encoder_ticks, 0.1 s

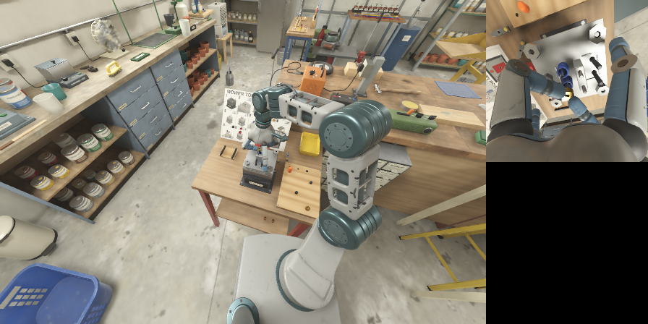R joints 33 -74 21 92 0 67 -68, 506 179 185, 0 0 -100, -34 94 0, 13, tips 0 -16 126, 97 0 156, 0 16 127, -97 0 156. Torso joints 580. Base. Camera 13 175 748, 60 10 -80, 16 -99 0
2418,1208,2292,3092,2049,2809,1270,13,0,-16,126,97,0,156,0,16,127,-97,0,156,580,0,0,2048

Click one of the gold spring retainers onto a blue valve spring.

2420,1207,2296,3097,2049,2799,1270,0,0,-14,125,97,0,156,0,12,124,-97,0,156,580,0,0,2048
